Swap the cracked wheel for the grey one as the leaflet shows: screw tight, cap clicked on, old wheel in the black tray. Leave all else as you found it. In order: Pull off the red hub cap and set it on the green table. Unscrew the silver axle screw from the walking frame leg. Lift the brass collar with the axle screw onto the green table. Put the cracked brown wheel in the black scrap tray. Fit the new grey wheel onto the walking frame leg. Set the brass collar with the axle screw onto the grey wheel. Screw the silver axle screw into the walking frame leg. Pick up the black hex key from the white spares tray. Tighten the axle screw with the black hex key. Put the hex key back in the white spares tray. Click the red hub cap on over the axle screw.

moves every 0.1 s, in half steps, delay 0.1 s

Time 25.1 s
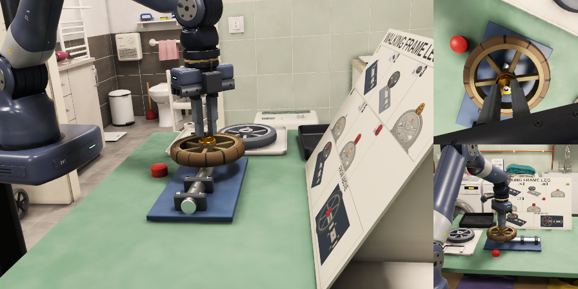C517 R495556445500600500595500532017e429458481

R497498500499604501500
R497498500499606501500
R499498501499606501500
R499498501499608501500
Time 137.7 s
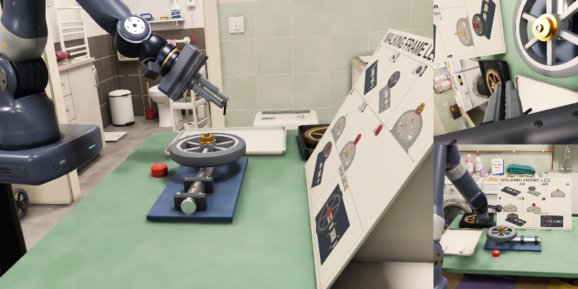C517 R506543461583555490445583498004e412446490

R518476461526454463500
R514478468515444469500
R510480472509438478500
R507484472505436485500
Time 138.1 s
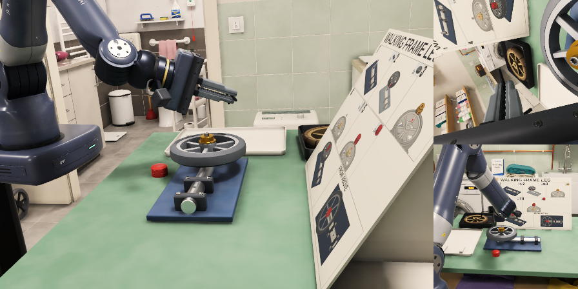C517 R510539453590533530467594496004e418457470

R504486475499436490500
R500488476495436494500
R498490477489436500500
R497494476481438504500
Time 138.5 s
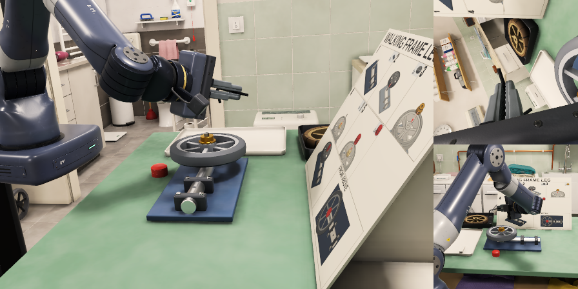C517 R510537447567530568477595481004e426471457

R495498477476442509500
R495504480475452512500
R496516484481466509500
R499530490490482504500
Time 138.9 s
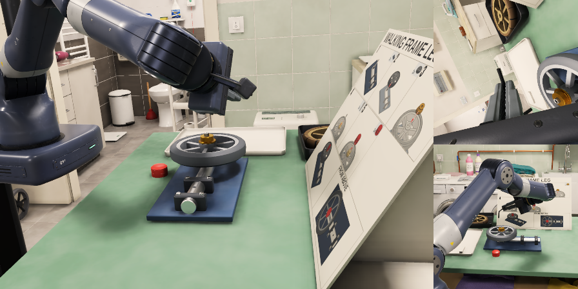C517 R509538442533547582482588457004e434486451

R500534497496492501500
R499530501
R499518501
hold
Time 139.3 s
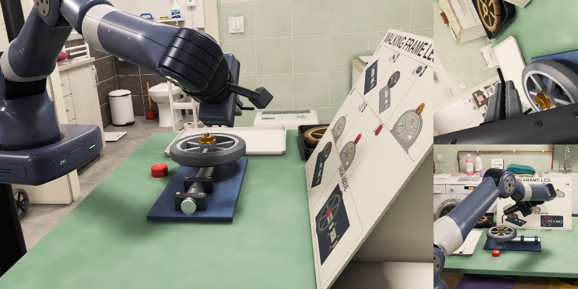C517 R509545441527550582484587453004e436490450

hold
hold
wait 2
R497498503
hold
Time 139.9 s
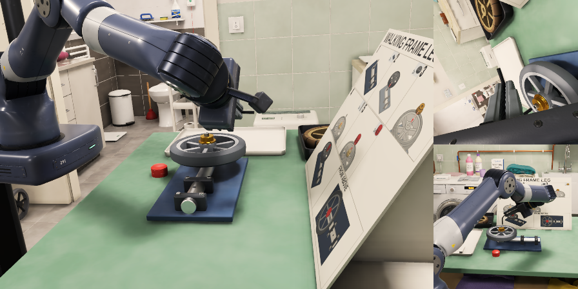C517 R509545441528550582484587453004e436490450

hold
hold
R496504504499500499500
R494510505
R496510504
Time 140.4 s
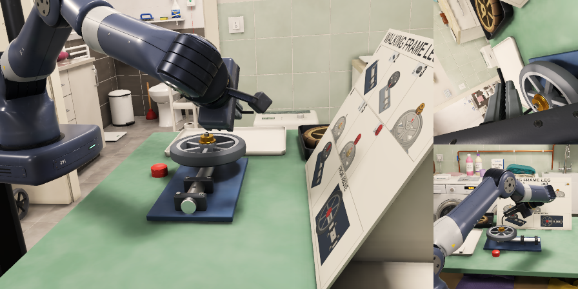C517 R508546441528550582484587453004e436489451

R497510503500502500500
hold
hold
hold
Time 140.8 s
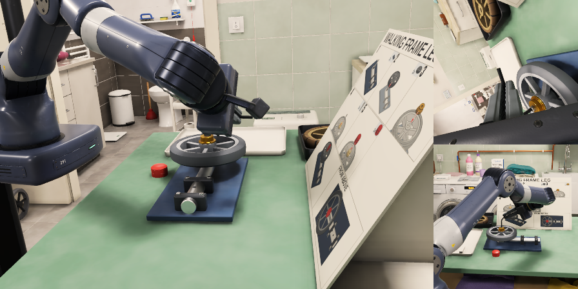C517 R508548442529550582484587453004e436489451

R497500497500504500500
R496500493500514500500
R493500490499522499500
R492500488499522499500
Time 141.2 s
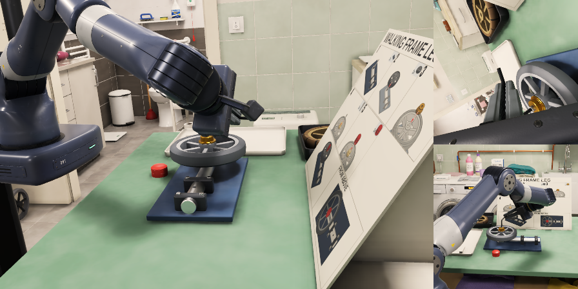C517 R508548440536549579479587455004e433485451

R492500488499522499500
R492500488500524500500
R492500491499522499500
R492500491497522500500
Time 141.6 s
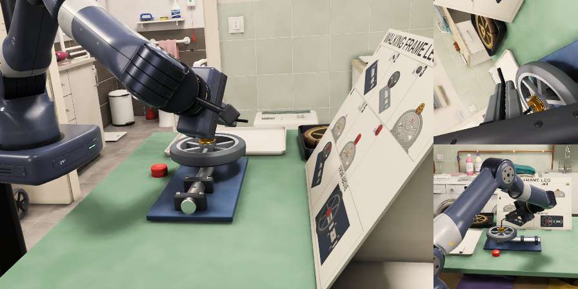C517 R506548438550549572473587460004e429479452

R492500491499522501500
R490500490499522501500
R493500493500516500500
R494500497499508499500
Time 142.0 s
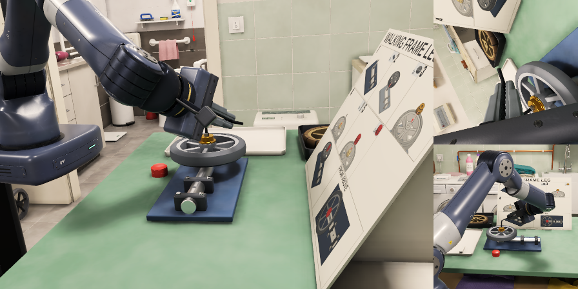C517 R505548436560549563466587465004e425473454

hold
hold
hold
R497500500499504501500
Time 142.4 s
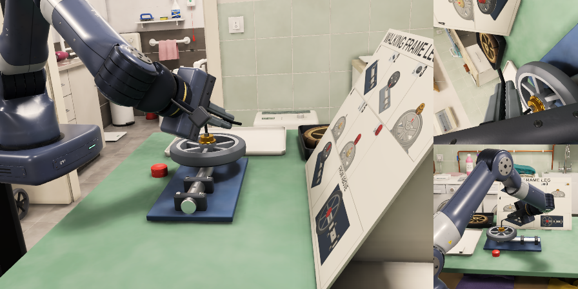C517 R505548436561549562466587465004e424473454

R493502495499512501500
R490500493499520499500
R489500491499522499500
R489500494497522500500
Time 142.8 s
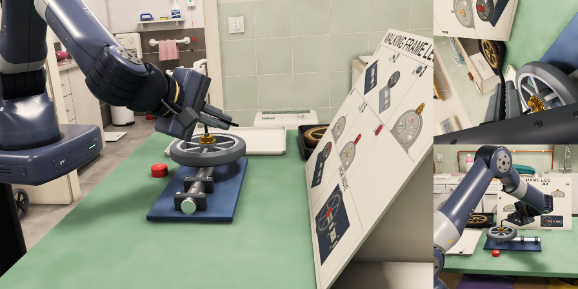C517 R504548434569549553462587470004e421468456

R489500494499522501500
R489502494499522501500
R489500494497520500500
R487500495497522500500
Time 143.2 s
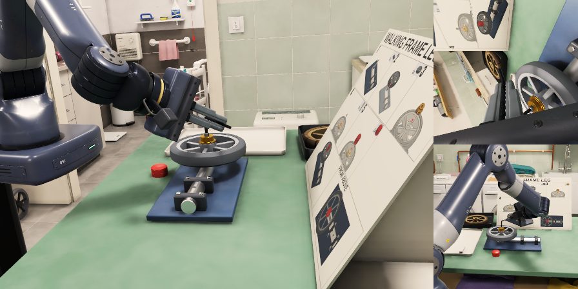C517 R502548433577549541457587477004e417463459

R487500495499522501500
R490502495499516501500
hold
hold
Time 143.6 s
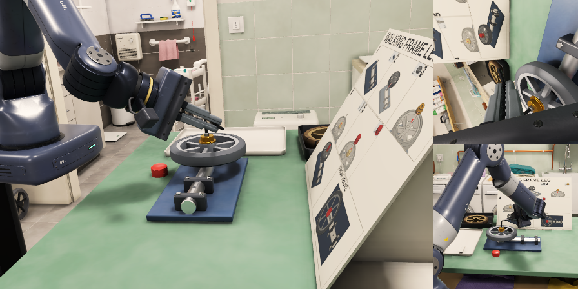C517 R500548432581549531454587483004e415460462

R499500501497500500500
hold
hold
R497500500499504501500
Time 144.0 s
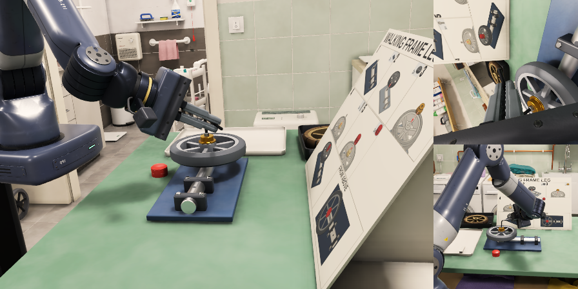C517 R500548432582549530454587482004e415460462

R493502498499512501500
R489500497497520500500
R489500497497522500500
R489500497499522501500
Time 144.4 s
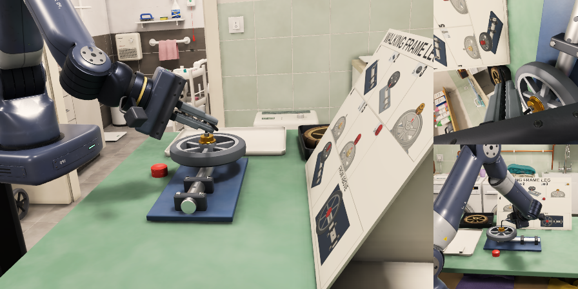C517 R498548431585549519452587489004e413457465

R487500498500522500500
R487500498499522499500
R487498498500522500500
R487500498500522500500
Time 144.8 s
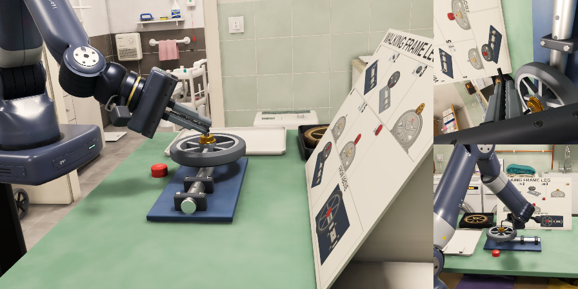C517 R496548431587549504451587497004e411453469

R487500498499522501500
R489500500499516501500
R494500500499508501500
hold
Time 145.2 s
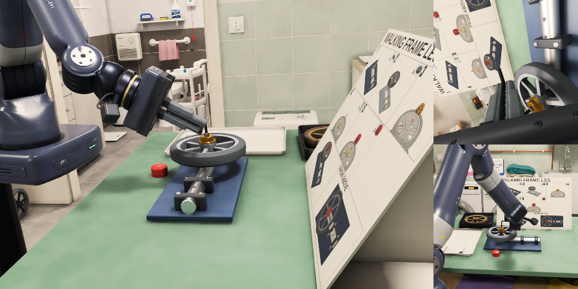C517 R494548431587549493451587503004e410451473

R497500500
hold
R494500500500504500500
R490502501500512500500
R487502501499516501500
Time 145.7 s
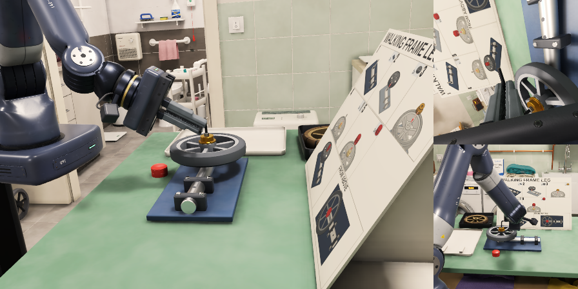C517 R494548431587549491451587504004e410451474

R484502501499518501500
R486502502499518501500
R486502502500518503500
R484502504501518501500
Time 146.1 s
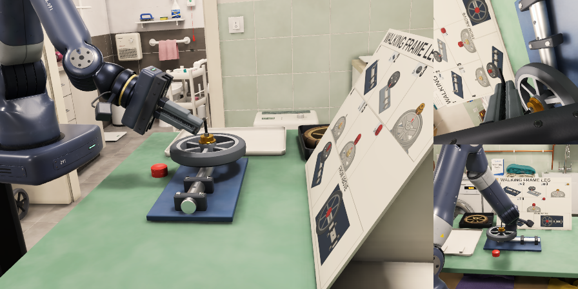C517 R492548431585548479453588511004e410449477

R484502504501520501500
R484502504500518503500
R486502505500518503500
R484502504501518501500
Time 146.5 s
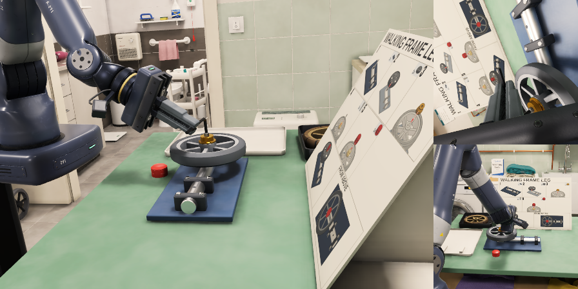C517 R490548431581548467455588518004e410448481

R486502505501518501500
R486502505500514503500
hold
R491502502501502501500
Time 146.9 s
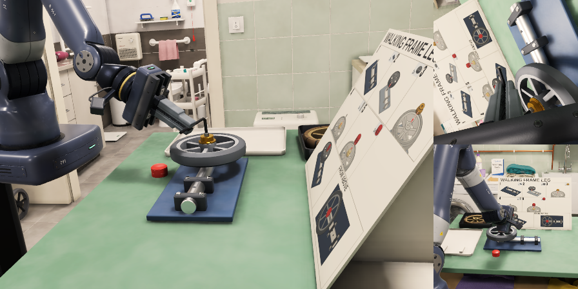C517 R489548432576548457457587523004e410447484

hold
hold
R491502502500504503500
R487504507500512503500
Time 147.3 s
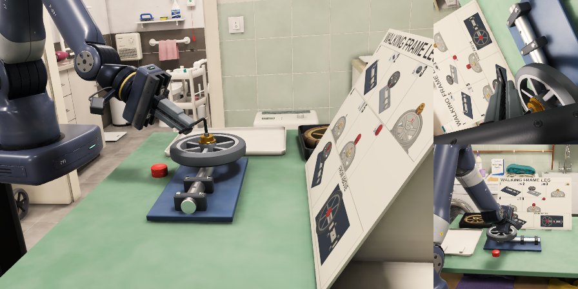C517 R488548432576548457457587523004e410447484

R486504508500518500500
R484504509501518501500
R485504511501518501500
R484502512501520501500
